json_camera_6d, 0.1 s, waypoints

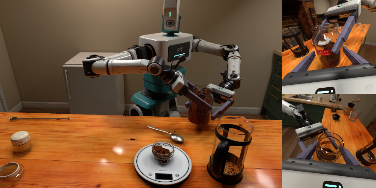R 271 32 865, 81 56 17, -10 42 -90, 96. L 256 70 889, -75 50 -43, -63 -33 71, 124. Camera 524, 0 -91 -42
{"right": {"position": [0.271, 0.032, 0.865], "rotation": [0.572, -0.715, -0.401, -0.103, 0.422, -0.901], "gripper": 0.096}, "left": {"position": [0.256, 0.070, 0.889], "rotation": [-0.214, -0.796, -0.567, -0.625, -0.334, 0.705], "gripper": 0.124}}

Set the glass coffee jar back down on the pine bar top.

{"right": {"position": [0.232, 0.036, 0.851], "rotation": [0.572, -0.717, -0.399, -0.102, 0.421, -0.902], "gripper": 0.086}, "left": {"position": [0.294, 0.044, 0.910], "rotation": [-0.223, -0.799, -0.559, -0.626, -0.322, 0.710], "gripper": 0.124}}
